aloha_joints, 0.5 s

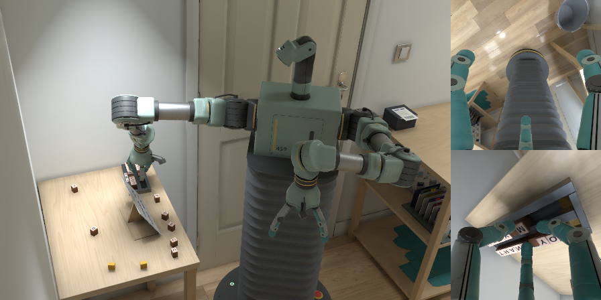R joints 115 64 115 118 114 38 8, -73 -603 52, -23 -15 -96, 77 -63 -9, 34, tips 0 -26 146, 22 13 146, -19 13 145. L joints 103 14 -81 88 -123 129 -30, 486 20 358, 0 0 -100, 50 -87 0, 142, tips 0 82 147, 71 -41 147, -71 -41 147. Torso joints 417. Base. Camera 1628 -70 1361, -82 -9 -56, -13 99 4
[1.799, 0.250, -1.407, 1.539, -2.155, 2.246, -0.520, 1.00, 0.000, 0.082, 0.147, 0.071, -0.041, 0.147, -0.071, -0.041, 0.147, 2.004, 1.119, 2.002, 2.062, 1.991, 0.658, 0.140, 0.24, 0.000, -0.026, 0.146, 0.022, 0.013, 0.146, -0.019, 0.013, 0.145, 0.417, 0.000, 0.000, 0.000]

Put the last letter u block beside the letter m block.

[1.798, 0.251, -1.407, 1.541, -2.156, 2.245, -0.518, 1.00, 0.000, 0.082, 0.147, 0.071, -0.041, 0.147, -0.071, -0.041, 0.147, 1.866, 0.970, 2.125, 2.328, 2.032, 1.096, -0.902, 0.24, 0.000, -0.027, 0.146, 0.022, 0.014, 0.147, -0.019, 0.012, 0.146, 0.418, 0.000, 0.000, 0.000]
